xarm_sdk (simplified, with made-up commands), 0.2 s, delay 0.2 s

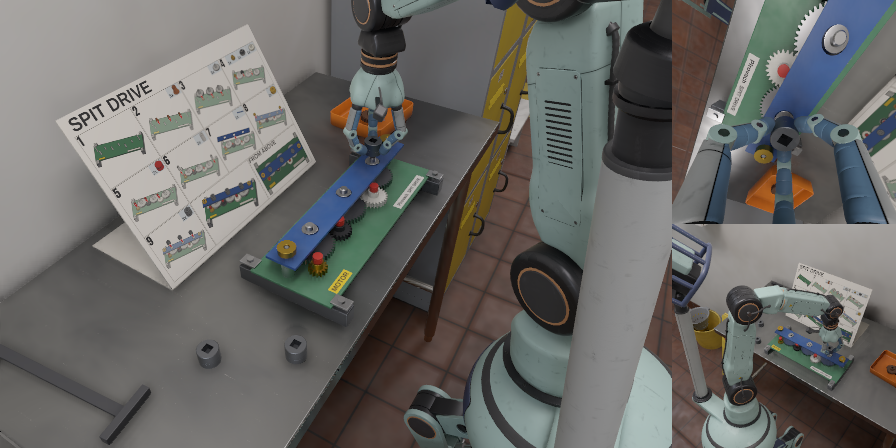R 344 -187 977, -1 0 -100, 100 -1 -1, 26, tips 0 -20 146, 19 11 146, -18 10 146. Base. Camera 9 547 1499, 36 -65 -67, -87 -50 1
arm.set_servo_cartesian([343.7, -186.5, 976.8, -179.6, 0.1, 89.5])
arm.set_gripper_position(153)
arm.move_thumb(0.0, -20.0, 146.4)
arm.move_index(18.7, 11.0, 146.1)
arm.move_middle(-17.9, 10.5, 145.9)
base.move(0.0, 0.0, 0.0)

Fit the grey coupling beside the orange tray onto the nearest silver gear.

arm.set_servo_cartesian([344.0, -187.1, 974.5, -179.7, -0.2, 89.6])
arm.set_gripper_position(66)
arm.move_thumb(0.0, -4.9, 139.4)
arm.move_index(-0.1, -1.0, 135.2)
arm.move_middle(0.9, -1.1, 134.9)
base.move(-0.1, 0.0, 0.0)
